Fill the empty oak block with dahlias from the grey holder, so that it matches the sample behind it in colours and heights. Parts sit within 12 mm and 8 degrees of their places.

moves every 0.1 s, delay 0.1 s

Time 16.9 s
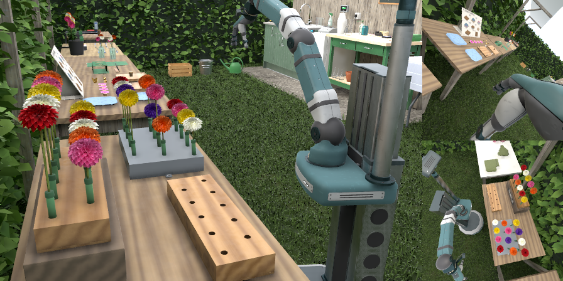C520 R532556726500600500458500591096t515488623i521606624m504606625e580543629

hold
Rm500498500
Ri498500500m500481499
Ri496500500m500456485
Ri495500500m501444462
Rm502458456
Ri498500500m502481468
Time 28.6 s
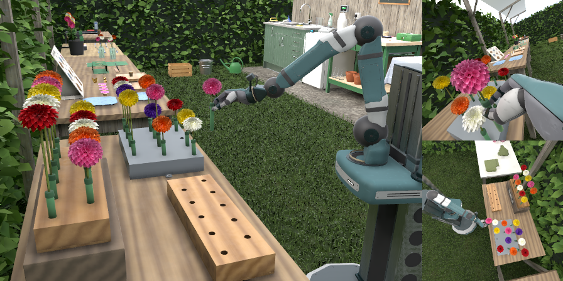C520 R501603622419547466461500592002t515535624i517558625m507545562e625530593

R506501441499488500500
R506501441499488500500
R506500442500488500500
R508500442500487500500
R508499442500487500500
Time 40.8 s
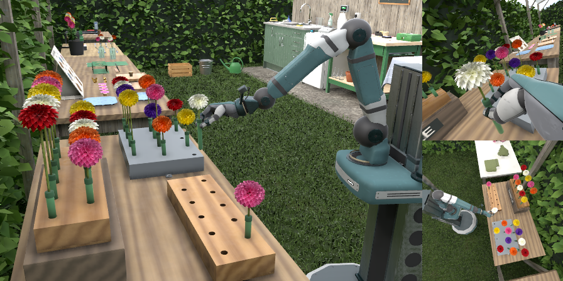C520 R490608587430547446439500579001t515536624i516560625m506545563e615532590

R511494446499489500500
R512497446500489500500
R513500446500489500500
R513504446500489500500
R513508446500489500500
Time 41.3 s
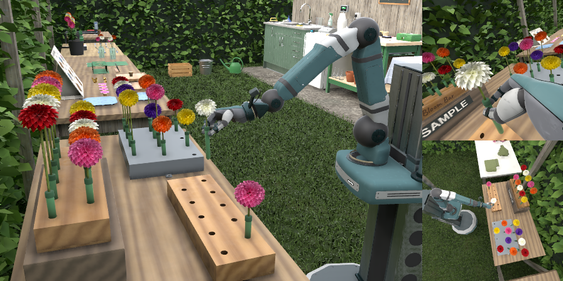C520 R497606556444547432423500564001t515536624i516560625m506545563e620531586

R514512447500489500500
R514515448500489500500
R513517450499490500500
R512518453499491500500
R511519460500492500500
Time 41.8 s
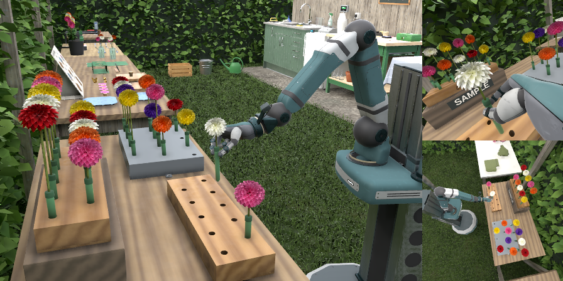C520 R505613529458547423412500548001t515536624i516560625m506545563e615532581

R509517469500494500500
R506513480500496500500
R504510489
R502505496500499500500
hold
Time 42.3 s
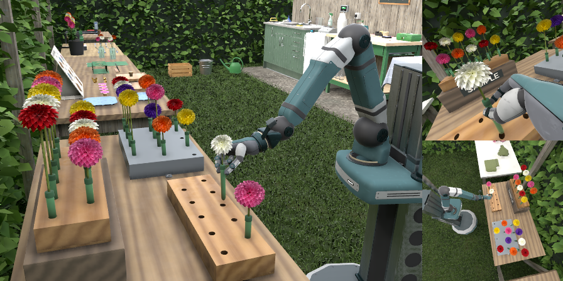C520 R508621517464547420409500541001t515536624i516560625m506545563e609535575

hold
R500500500
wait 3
R500502499
R499504498
R498505498
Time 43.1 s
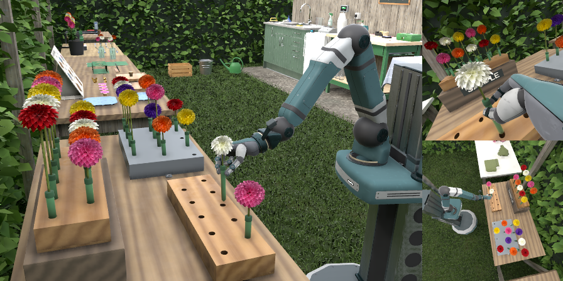C520 R508621517464547420409500541001t515536624i516560625m506545563e609536575

R498506499
R499508499
R500511500
R501516500
R501520501
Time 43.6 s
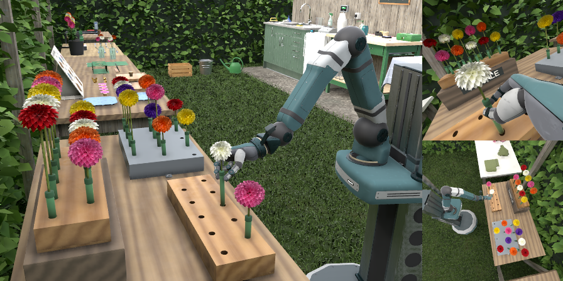C520 R507625516465547419408500540001t515536624i516560625m506545563e605537573

R501521501
R503521502
R503517501
R501511501
R500505500
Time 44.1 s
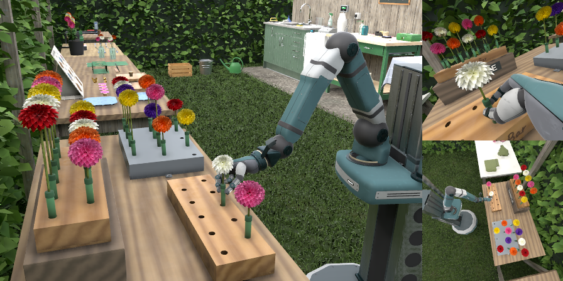C520 R508635516465547419408500540001t515536624i516560625m506545563e599541570

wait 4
Rt500504499i500496499
Rt501500500i500499500
Rt500498500i500502500
Rt500496500i500504500
Rt500492500i500508500m500500502
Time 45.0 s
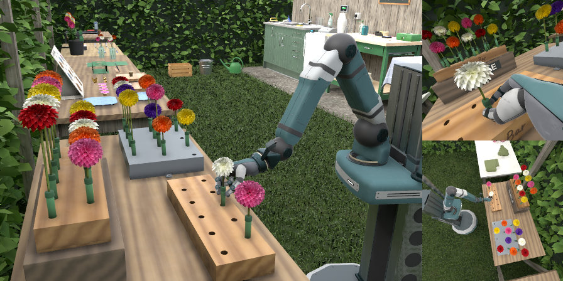C520 R508637516465547419408500540003t516534624i516561625m506545563e598542569

Rt500492500m500500504
Ri500503500m500499504
Rt500498500m500498508
R501500503t500496500i500502500m500499507
R504499508500501500500t500497500
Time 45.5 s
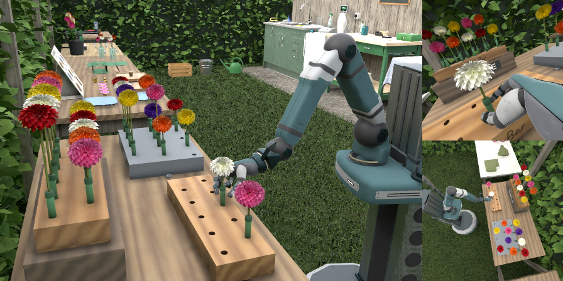C520 R508637516465547419408500540014t515526624i516567625m506543570e598542569

R506497517500503500500
R508496528500504500500m500500502
R507495539500507500500t500499500i500501500m500500501
R504495547500509500500
R501496552500510500500
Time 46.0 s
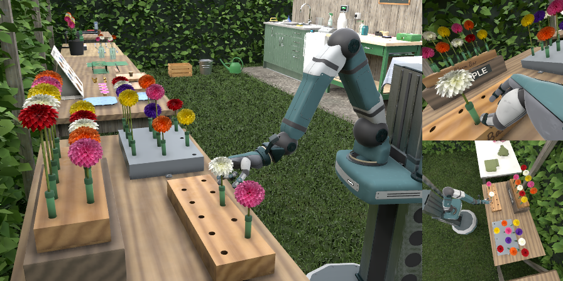C520 R512636528459547422411500546018t515524624i516570625m506543574e602539574

R498497554500511500500i499500500
R496497555500512500500
R495497556500512500500
R495497556500512500500
R495497556500513500500
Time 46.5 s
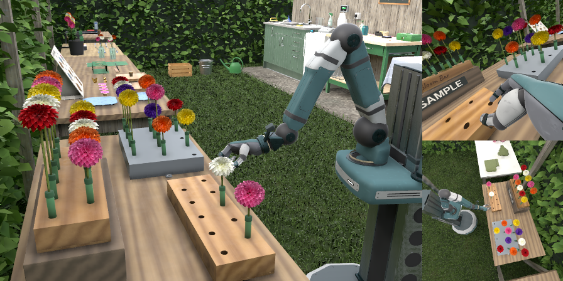C520 R510634560443547433424500565019t515523624i515571625m506543574e606535583

R495498556500513500500
R494498556501512500500
R493498556501512500500
R492499557500513500500
R490500556500512500500
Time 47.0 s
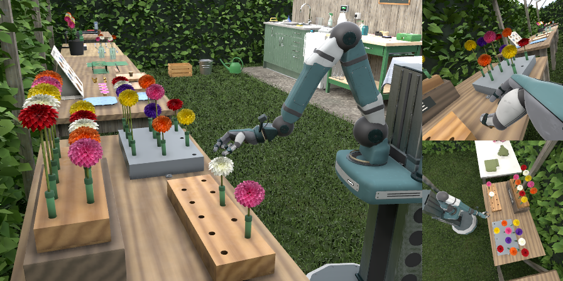C520 R507632589429547448441500580019t515523624i515571625m506543574e608535590

R486501555500511500500
R482503553500511500500
R478503552500510500500
R475504551501509500500
R473505551501508500500
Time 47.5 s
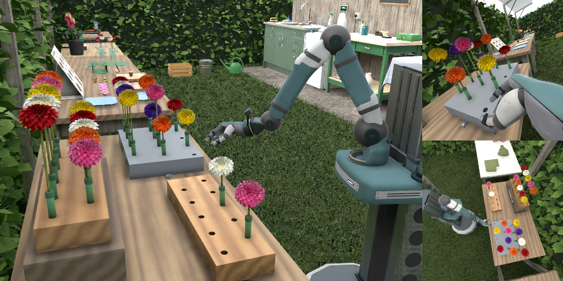C520 R498633617420547462457501590019t515523624i515571625m506543574e602538598

R472505549500507500500
R471505546500507500500
R472504537
R475504524500502500500
R479504512
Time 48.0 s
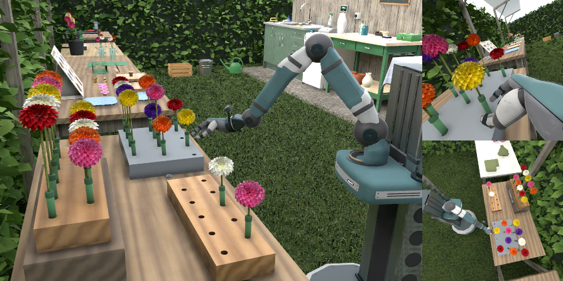C520 R483636639417547470467500594019t515523624i515571625m506543574e591545607

R484503503
R490501499500499500500
R496500499
hold
hold
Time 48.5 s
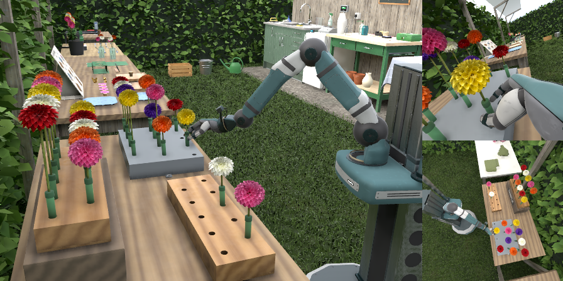C520 R477637640417547470466501594019t515523624i515571625m506543574e587549608

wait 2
Rt500503500i500497500
Rt500507499i501493499m500500498
R500501500t500505500i500495500m500501500
Rt500504500i500496500m500500501
R500500500t500502501i500497501
Rt500503500i500496500
Rt500504500i500495500
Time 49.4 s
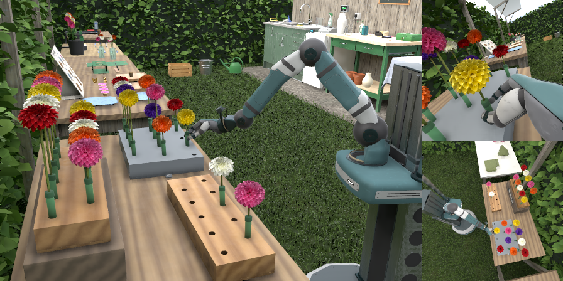C520 R477637640417547470466501594010t515529624i515565625m506543574e586549608

Rt500505500i501494500
Ri501495500
Rt500501500i500498500
Rt500504498i500495498m500500499
Rt500509497i501491497m500500497
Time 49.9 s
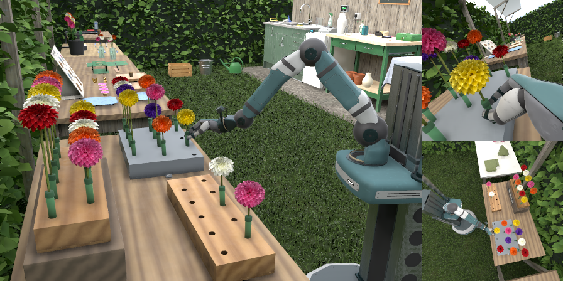C520 R477637640417547470466501594005t515532625i516560626m506543574e586549608

R500497500t501509497
R500492500t501510497i502491497m500500497
R501485499m500500497
R502476499m500500497
R502470499t501509498m500500497
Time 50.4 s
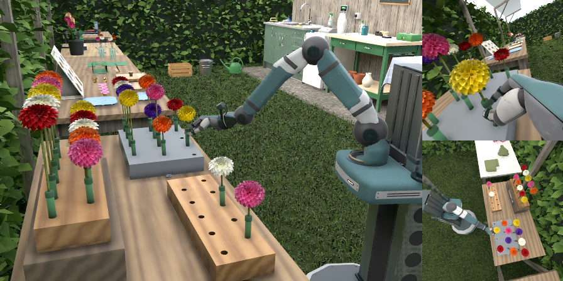C520 R477632640417547470466501594002t515533624i516558625m507543570e588548608

R501469499
R501473493500499500500m500500497
R503478483500497500500
R504481472501495500500m500500497
R505481461500494500500
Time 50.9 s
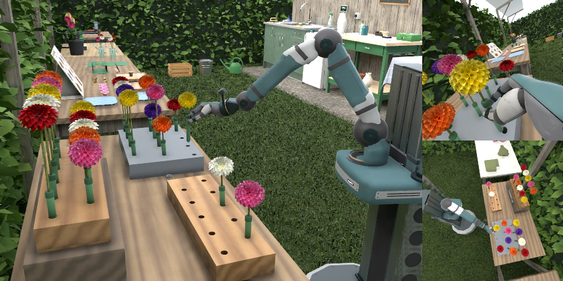C520 R478618635418547468464500593002t515534624i517558625m507544566e597541604

R507482453500492500500m500501498
R508484448500491500500
R509487446500491500500
R509490445499490500500t502508498m500501499
R510494444499490500500
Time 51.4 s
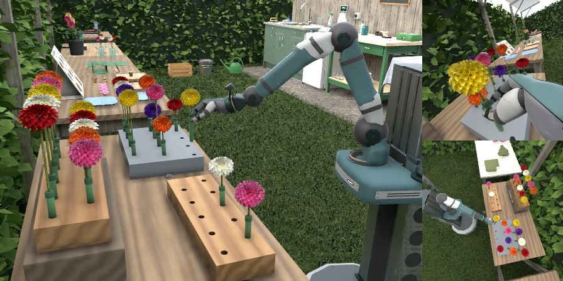C520 R483609609424547456450500587002t515534624i517558625m507545564e607535595

R510498444500490500500
R511503445500490500500
R512508445500490500500
R513512446500490500500
R513516447500490500500
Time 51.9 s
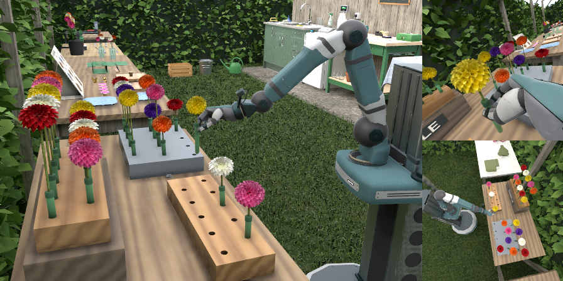C520 R488610582432547444436500577002t516534624i517558625m507545563e612533589

R511517453499491499500
R509517461499492499500
R507515472500494500500
R504513484
R502508492
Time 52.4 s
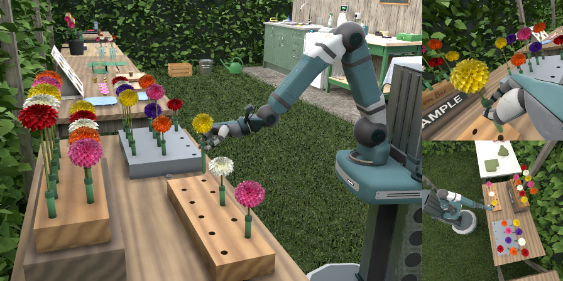C520 R494619560442547434426501567002t516534624i517558625m507545563e609534585

R501503497500499500500
hold
hold
hold
hold
R499504500
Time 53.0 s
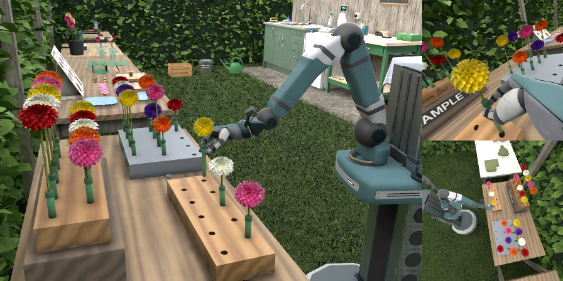C520 R494621558442547433425501566002t516534624i517558625m507545563e607535584

R499509499
R499512499
R500512500
R500516501
R500520501
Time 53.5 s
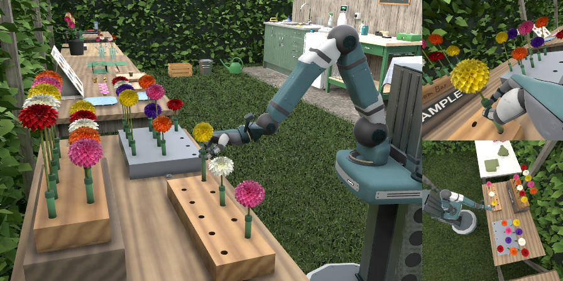C520 R494625558443547433424501565002t516534624i517558625m507545563e604537584

R500522500
R500520500
R501516501
R501511501
R501506500
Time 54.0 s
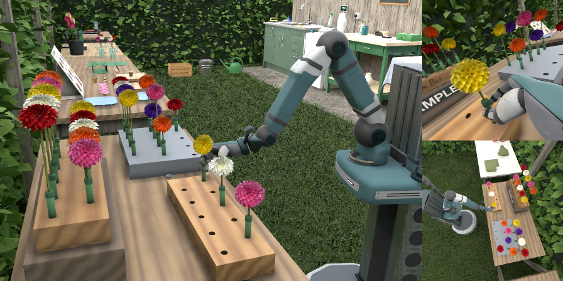C520 R494636558442547433425501566002t516534624i517558625m507545563e596541583

R500502500
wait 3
Rt501504499i500496499
Rt501500500i500499500
Rt500498500i500502500
Rt500496500i500504500
Rt499493500i499508500m500500502
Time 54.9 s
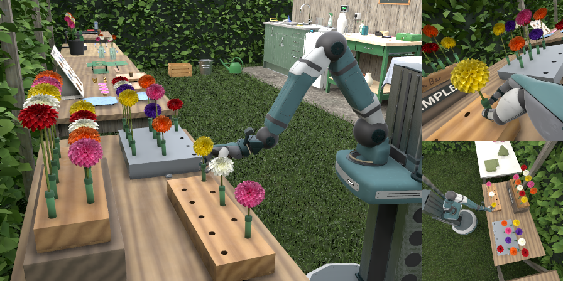C520 R494637558442547433425501566004t517533624i516559625m507545563e594541582

Ri499508500m500498506
Ri499505500m500499504
Rm500499507
hold
Rm500500505
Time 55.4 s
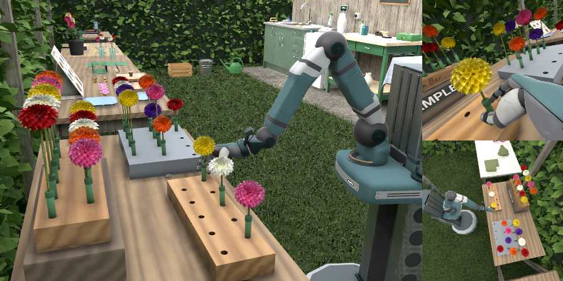C520 R494637558442547433425501566014t516526624i516567625m507544569e594541582

R502499503
R506499507500501500500m499500502
R512495510500502500500
R519490512500502500500
R527481509t500503499i500497499
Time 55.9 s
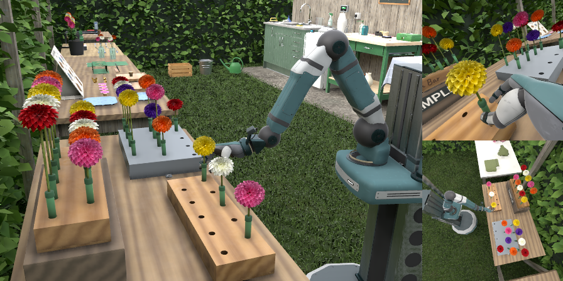C520 R497636560442547434425501567014t516526624i515567625m506544574e597540583

R533470502500500500500t500507499i500494499m500500498
R532463491499498500500t500502500i500498500m501500500
R526462481498496500500t500504499i500496499m500500499
R514463472498494500500t499498501i499502501m500500501
R502465465497493500500m500500501
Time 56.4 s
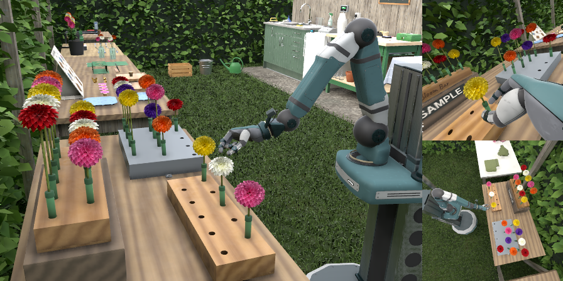C520 R511623560442547433425501566008t516530624i516564625m506543573e620531586

R491468460496493500500
R483470458496493500500t500499500
R479472459497494500500
R479475462498495500500
R483481469498496500500
